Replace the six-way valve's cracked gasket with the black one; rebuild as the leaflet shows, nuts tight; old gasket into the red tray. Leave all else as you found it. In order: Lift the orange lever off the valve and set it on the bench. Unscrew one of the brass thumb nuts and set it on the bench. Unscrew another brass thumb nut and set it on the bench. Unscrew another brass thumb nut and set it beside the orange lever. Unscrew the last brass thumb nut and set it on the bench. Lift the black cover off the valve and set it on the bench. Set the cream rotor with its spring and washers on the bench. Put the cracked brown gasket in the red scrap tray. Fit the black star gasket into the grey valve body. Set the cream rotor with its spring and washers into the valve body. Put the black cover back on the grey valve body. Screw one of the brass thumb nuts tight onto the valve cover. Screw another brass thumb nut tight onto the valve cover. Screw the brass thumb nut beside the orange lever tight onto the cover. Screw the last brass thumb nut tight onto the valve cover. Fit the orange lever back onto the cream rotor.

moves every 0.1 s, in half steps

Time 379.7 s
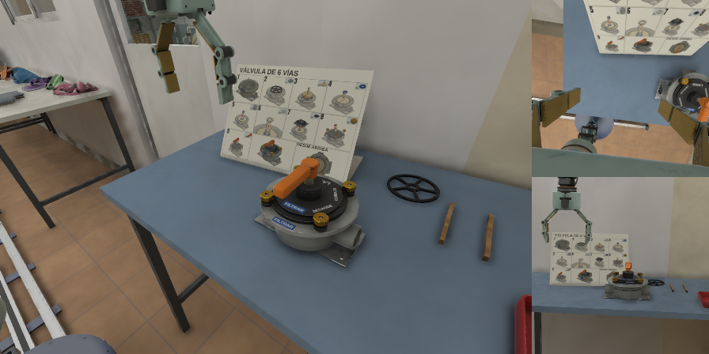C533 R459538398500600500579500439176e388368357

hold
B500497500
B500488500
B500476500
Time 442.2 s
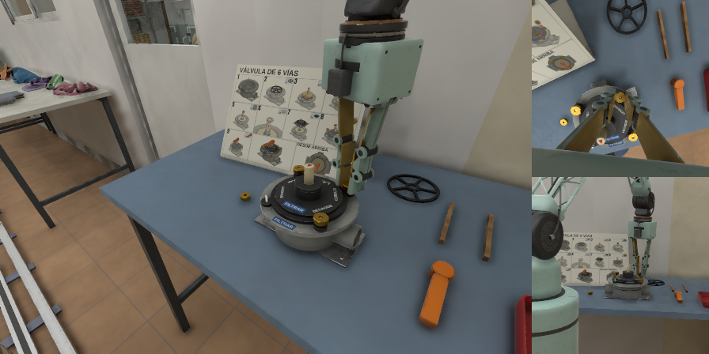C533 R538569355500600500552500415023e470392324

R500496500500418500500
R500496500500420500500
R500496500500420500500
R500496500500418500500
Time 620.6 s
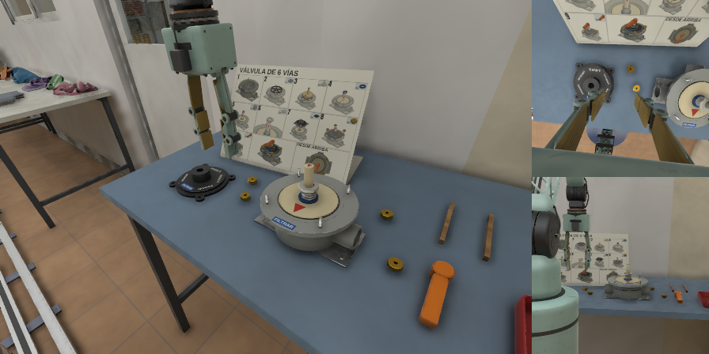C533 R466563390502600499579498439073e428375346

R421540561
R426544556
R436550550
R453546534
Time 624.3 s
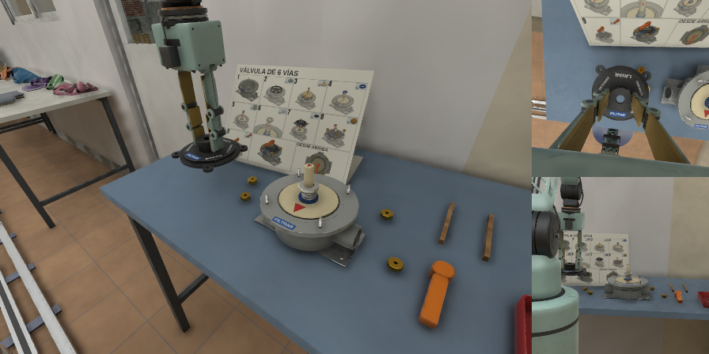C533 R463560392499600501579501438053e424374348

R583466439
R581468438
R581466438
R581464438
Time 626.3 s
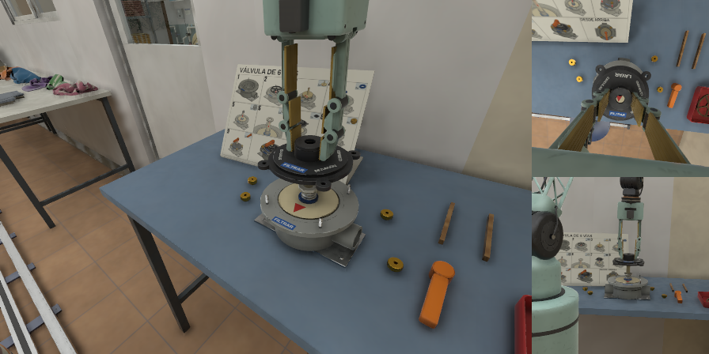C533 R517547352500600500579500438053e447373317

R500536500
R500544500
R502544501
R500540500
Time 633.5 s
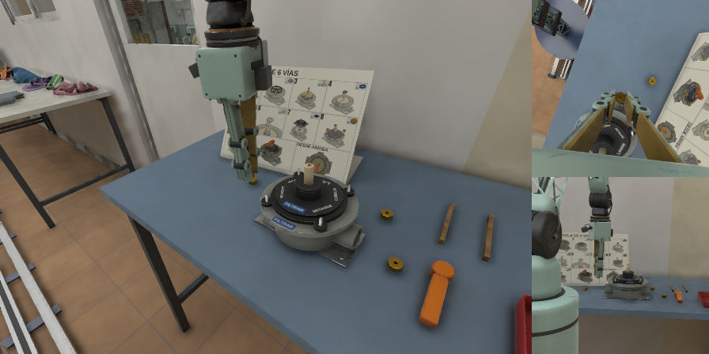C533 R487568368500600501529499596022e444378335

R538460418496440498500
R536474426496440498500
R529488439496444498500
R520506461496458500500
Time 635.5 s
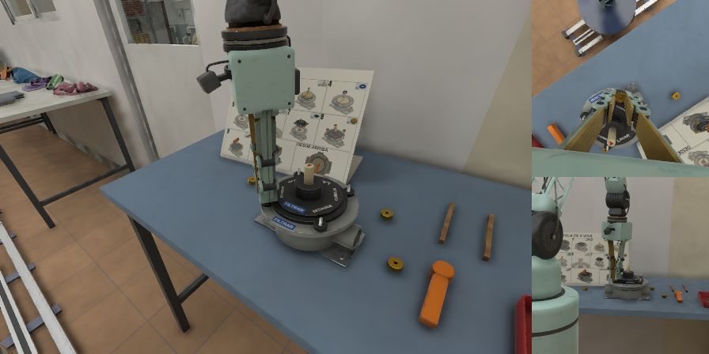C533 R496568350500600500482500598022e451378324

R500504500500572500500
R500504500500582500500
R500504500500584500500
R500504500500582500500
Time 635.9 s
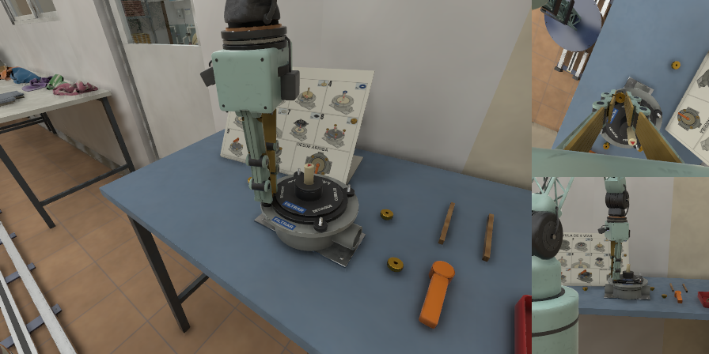C533 R496568350500600500539500592022e451378324

R500504500500582500500
R500504500500582500500
R500504500502582501500
R500504500500584500500
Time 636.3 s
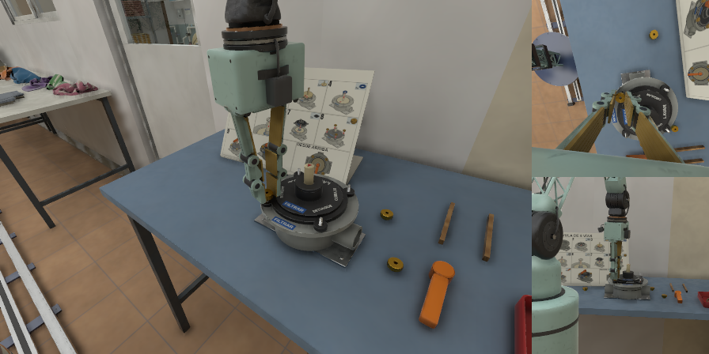C533 R496568350500600500585500552022e451378324

R500504500500584500500
R498504499500582500500
R498504499502582501500
R498504499500582500500
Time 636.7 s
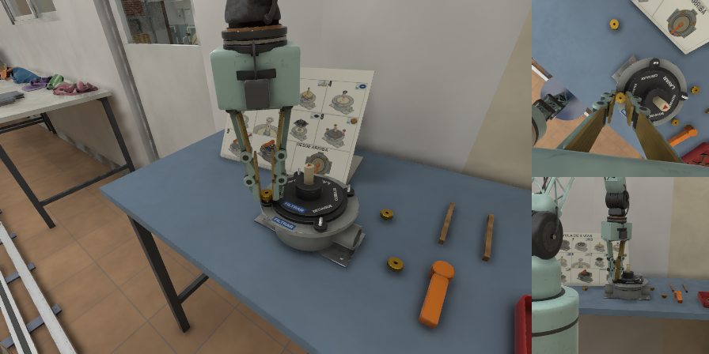C533 R496569350500600500600500492022e451378324

R498504499500582500500
R498504499500582500500
R498504499502584501500
R498504499500584500500
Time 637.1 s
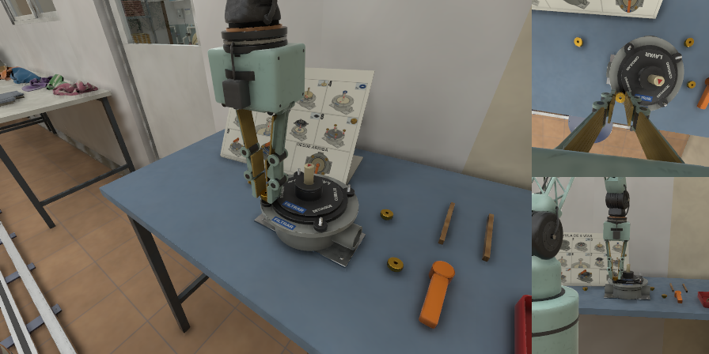C533 R496569350500600500576500435022e451378324

R498504499500582500500
R498504499502582501500
R498502499502584501500
R498502499500584500500
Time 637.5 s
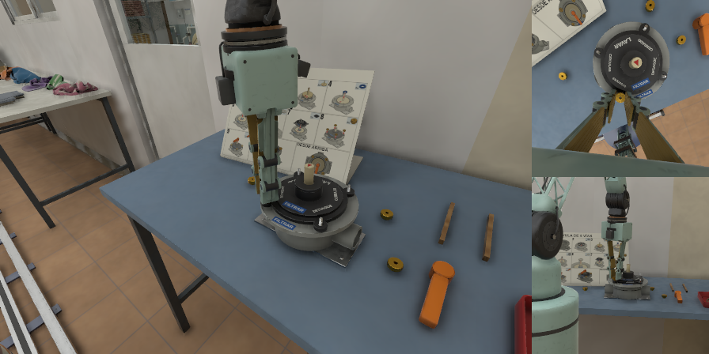C533 R496569350501600500524500403022e451378324

R498502499499582502500
R498502499502582501500
R498502499502582501500
R498502499500582500500
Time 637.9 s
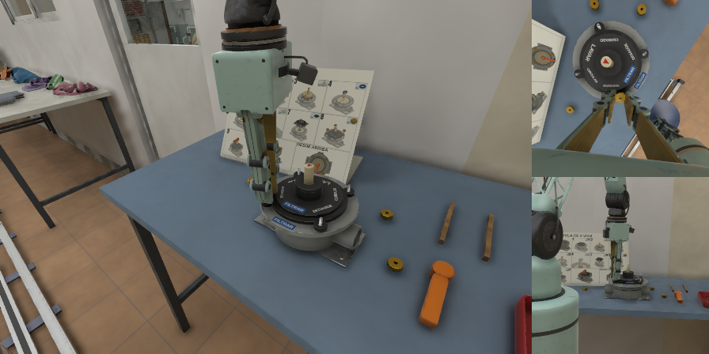C533 R496569350501600500463500407022e451378324

R498502499499584502500
R498502499502584501500
R498502499502582501500
R498502499500582500500
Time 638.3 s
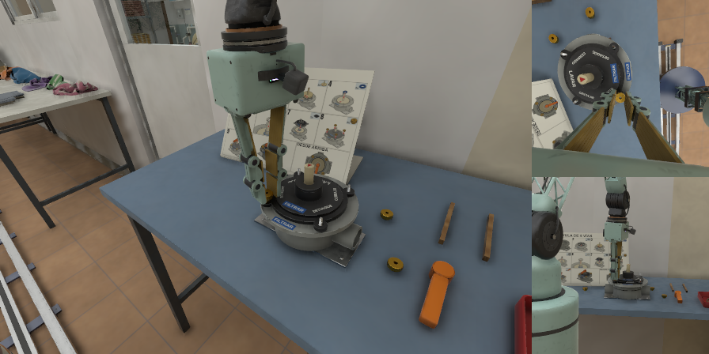C533 R496569350500600500415501447022e451378324

R500502500500580500500
R500502500502580501500
R500502500502580501500
R500502500500580500500
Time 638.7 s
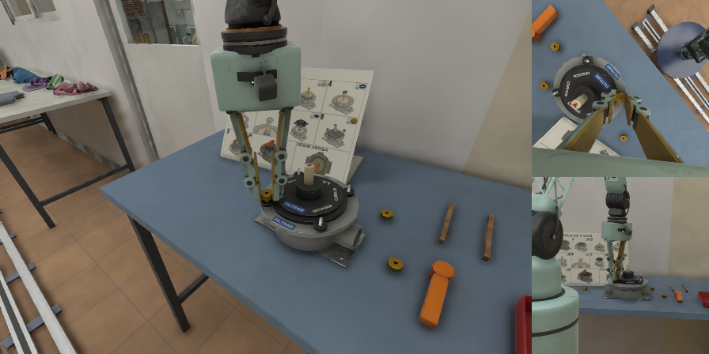C533 R496569350500600500400500505022e451378324

R500502500500580500500
R500502500500580500500
R500502500500578500500
R500502500500562500500
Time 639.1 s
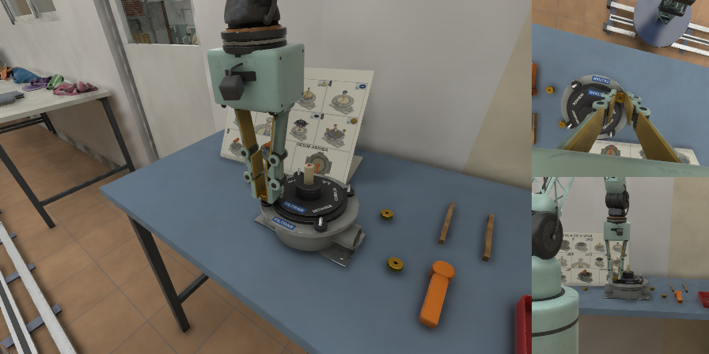C533 R496569350500600500420500560022e451378325

R500502500500542500500
R500502500500520500500
hold
hold
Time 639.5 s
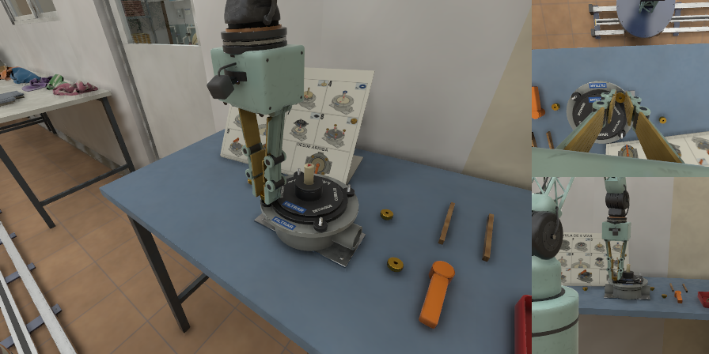C533 R496569350500600500433500574022e451378325

R500502500500500500513
hold
hold
hold
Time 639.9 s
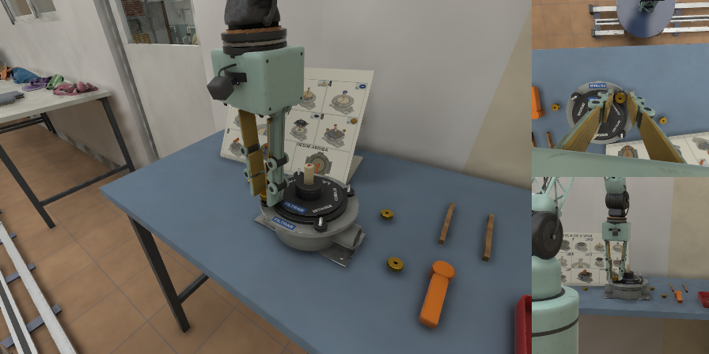C533 R496569350500600500433500574035e451378325

R500500500500492500500
R500500500500480500500
R500500500500460500500
R500500500500438500500
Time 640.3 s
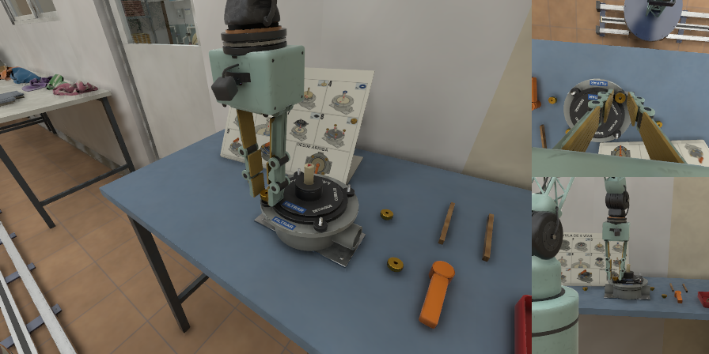C533 R496569350500600500422500562035e451378325

R500500500500424500500
R500500500500422500500
R500500500500422500500
R500500500500420500500
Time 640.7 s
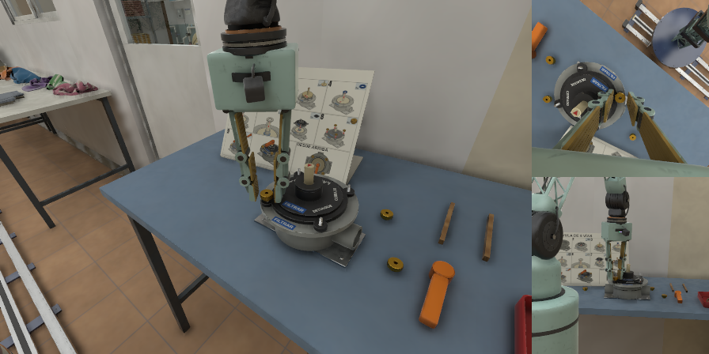C533 R496569350500600500400500508035e451378325

R500500500500420500500
R500498500500422500500
R500500500500422500500
R500500500500420500500
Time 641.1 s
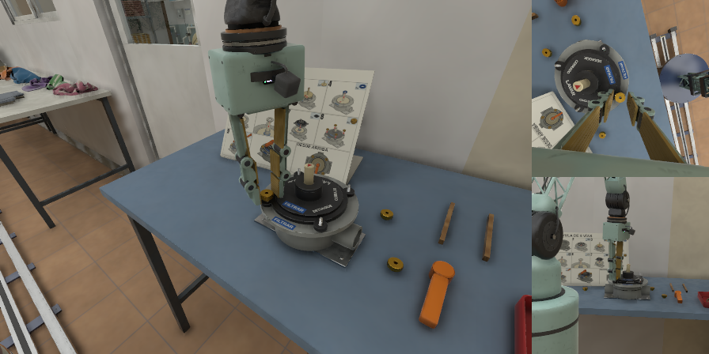C533 R496569350500600500414501450035e451378324

R502500501500420500500
R500500500500422500500
R500500500498422499500
R500500500498420499500
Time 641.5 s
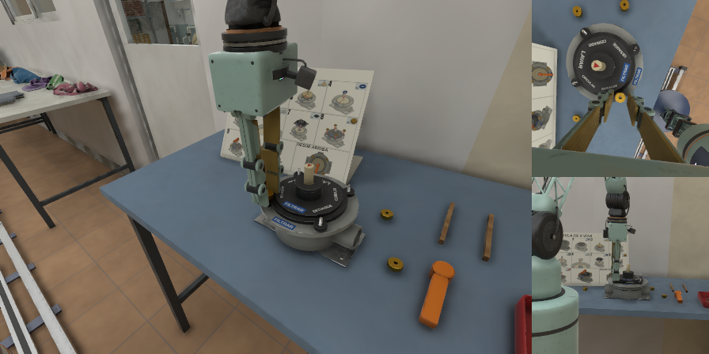C533 R496569350500600500458500409035e451378324

R500500500500420500500
R500500500500422500500
R500500500500422500500
R500500500500420500500
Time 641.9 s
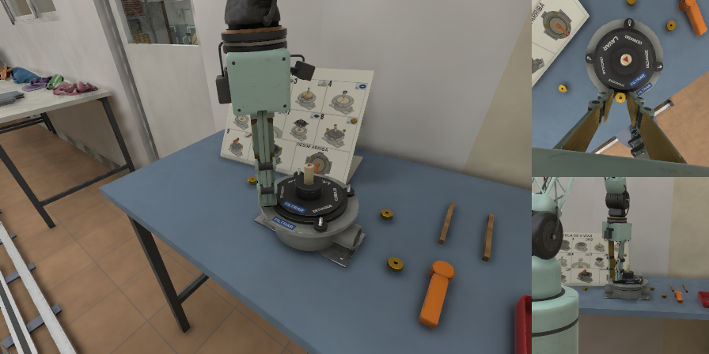C533 R496569350500600500517500402035e451378324

R500500500500422500500
R500500500500422500500
R500500500500420500500
R500500500500420500500
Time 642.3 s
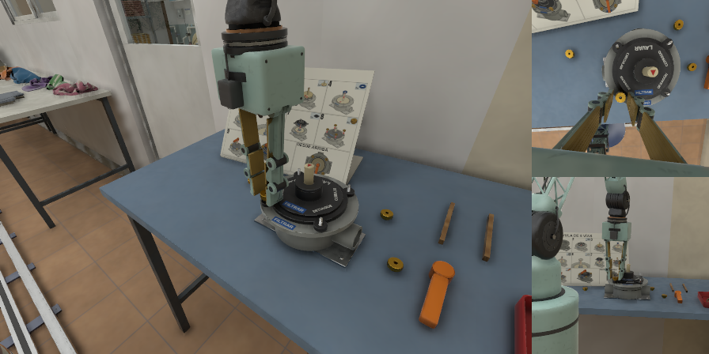C533 R496569350500600501571500429035e451378324

R500500500498422499500
R500500500498422499500
R502500501500420500500
R500500500500420500500
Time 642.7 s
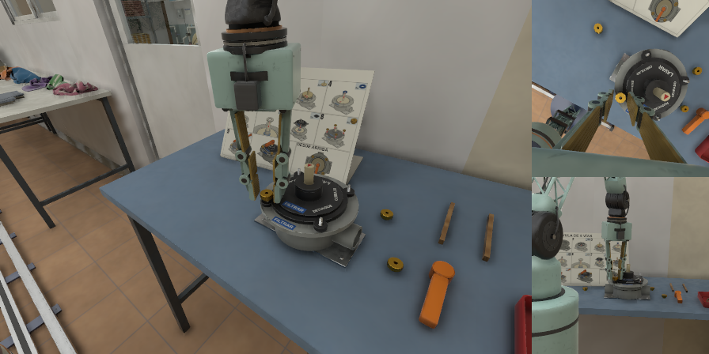C533 R496569350500600500598500483035e451378325

R500500500500422500500
R500500500500422500500
R500500500500422500500
R500500500500420500500
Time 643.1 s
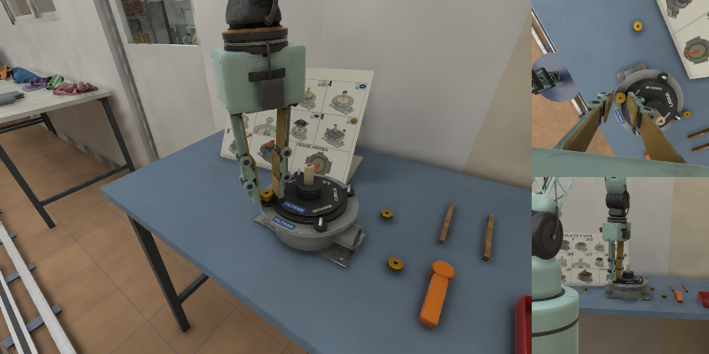C533 R496569350500600500591500541035e451378325

R500498500500420500500
R500500500500422500500
R500500500500422500500
R500500500500422500500
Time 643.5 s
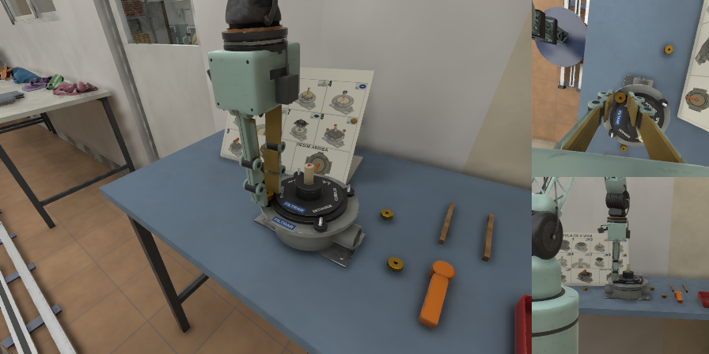C533 R496569350500600500551500586035e451378325

R500500500500424500500
R500500500500440500500
R500500500500460500477
R500500500500482500500
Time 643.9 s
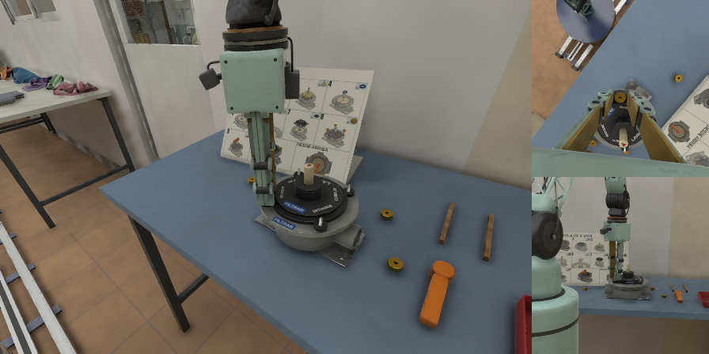C533 R496569350500600500507500600035e451378325

R500500500500496500500
hold
hold
hold
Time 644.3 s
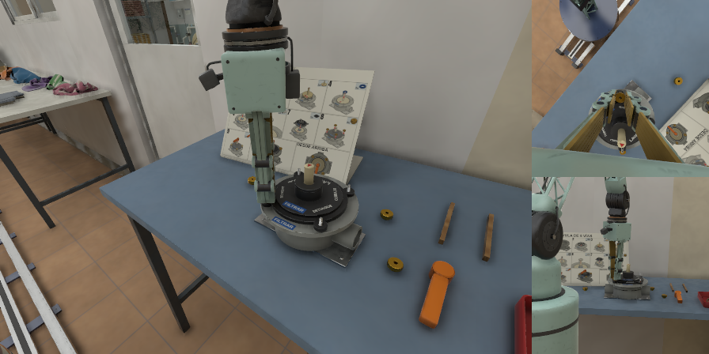C533 R496569350500600500505500600022e451378325

R500500500500502500500
R500500500500514500500
R500500500500530500500
R500500500500552500500
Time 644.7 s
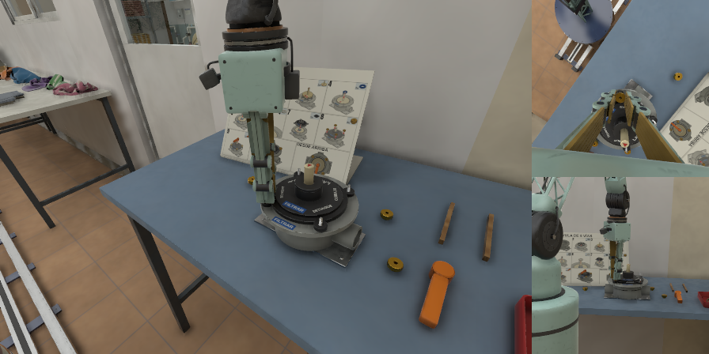C533 R496569350500600500517500599022e451378325

R500500500500570500500
R500500500500578500500
R500500500500578500500
R500500500500580500500
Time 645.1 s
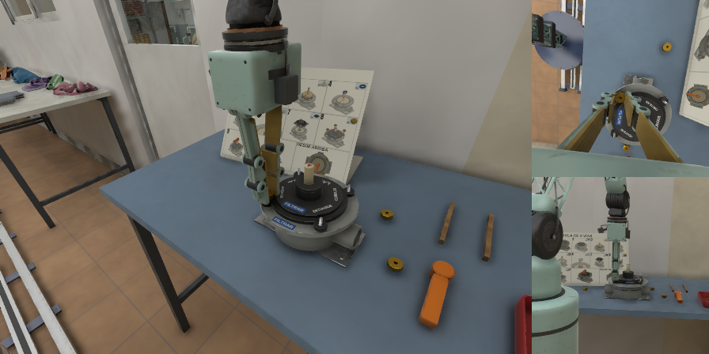C533 R496569350500600500567500574022e451378325

R500500500500580500500
R500500500500578500500
R500500500500578500500
R500500500500580500500
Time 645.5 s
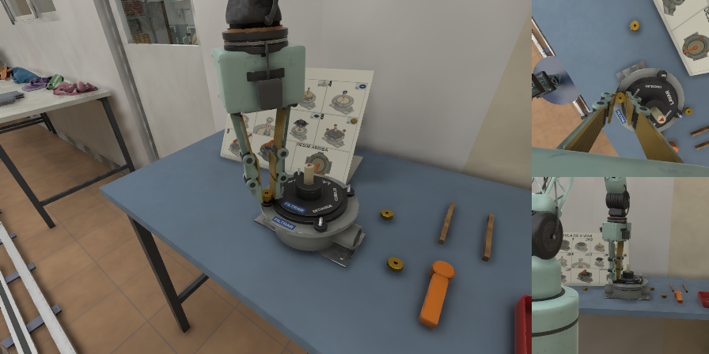C533 R496569350500600500597500523022e451378325

R500500500500580500500
R500500500500578500500
R500500500500578500500
R500500500500580500500
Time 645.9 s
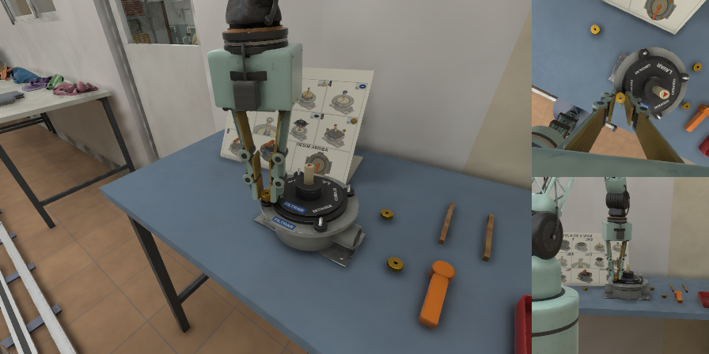C533 R496569350500600500593500463022e451378324

R500500500500580500500
R500500500500578500500
R500500500500578500500
R500500500500580500500
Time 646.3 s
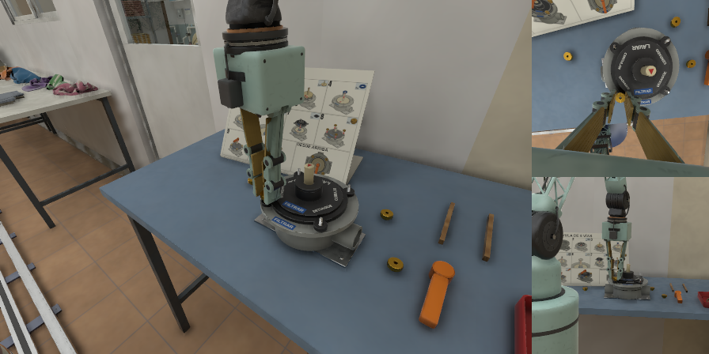C533 R496569350500600500555500417022e451378325

R500500500500580500500
R500500500500578500500
R500500500500578500500
R500500500500580500500
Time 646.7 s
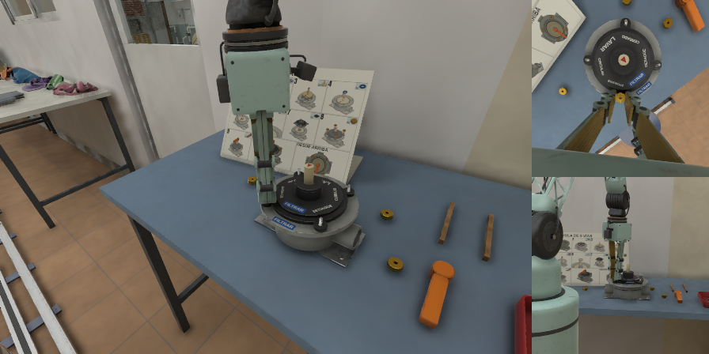C533 R496569350500600500498500400022e451378325

R500500500500580500500
R500500500500578500500
R500500500500578500500
R500500500500580500500
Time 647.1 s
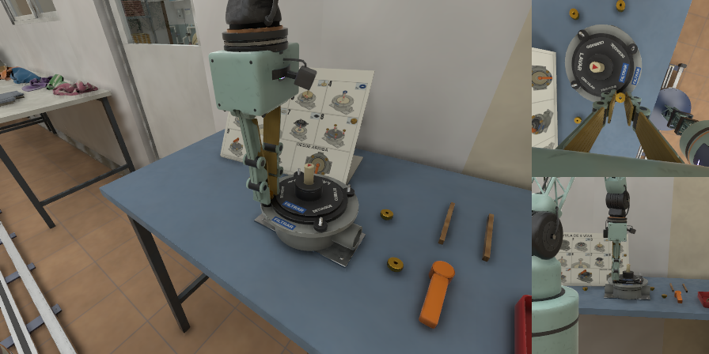C533 R496569350500600500441500419022e451378325

R500500500500580500500
R500500500500580500500
R500500500500578500500
R500500500500578500500
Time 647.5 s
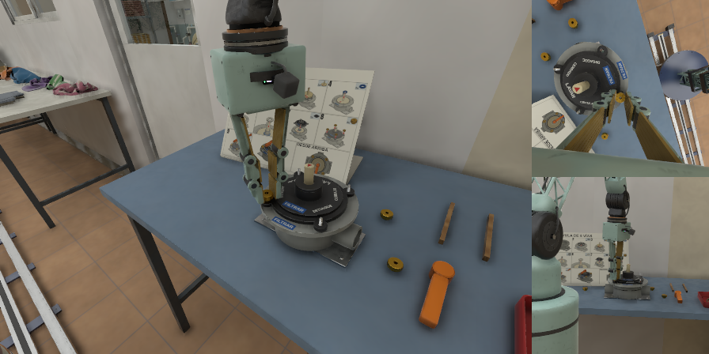C533 R496569350500600500405500468022e451378325

R500500500500580500500
R500500500500580500500
R500500500500580500500
R500500500500578500500
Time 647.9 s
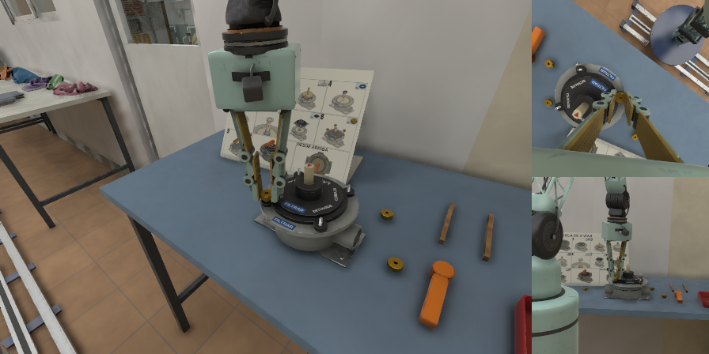C533 R496569350500600500404500528022e451378325

R500500500500578500500
R500500500500568500500
R500500500500550500500
R500500500500530500500
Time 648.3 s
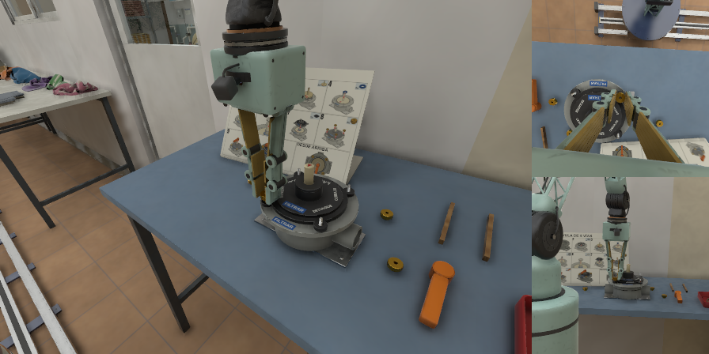C533 R496569350500600500429500571022e451378325

hold
hold
hold
R500500500500500500513
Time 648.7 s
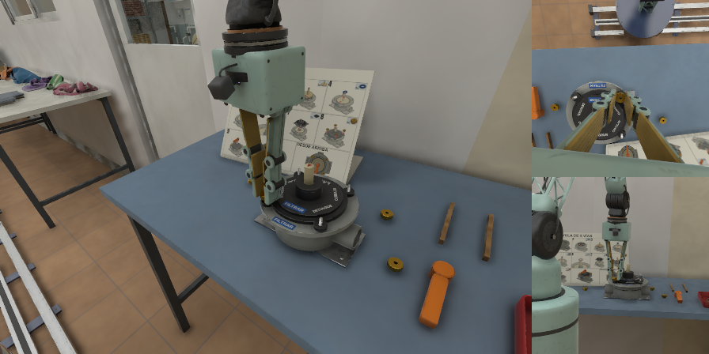C533 R496569350500600500433500574022e451378325

hold
hold
hold
R500500500500492500500
